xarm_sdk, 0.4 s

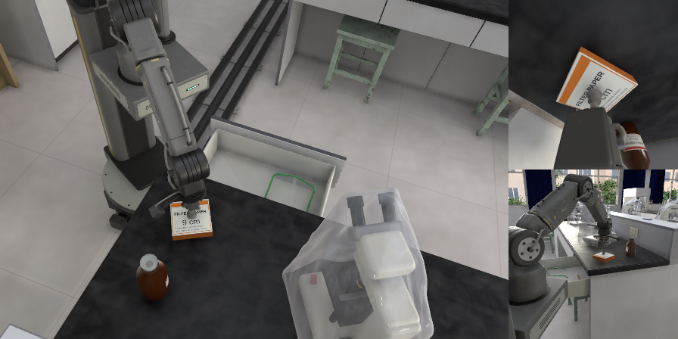R 602 -183 207, 0 0 -100, 97 24 0, 40. Camera 1067 -474 1094, -43 46 -78, 64 76 9
arm.set_servo_cartesian([601.6, -182.8, 206.7, 179.9, -0.1, 103.7])
arm.set_gripper_position(850)

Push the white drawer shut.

arm.set_servo_cartesian([583.2, -130.6, 235.0, 176.6, 2.2, 100.4])
